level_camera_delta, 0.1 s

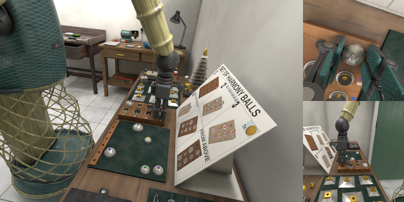R 71 380 539, 1 100 0, -15 0 -99, 37. Camera 429, 4 52 85, 100 -8 0

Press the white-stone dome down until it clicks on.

R500496500
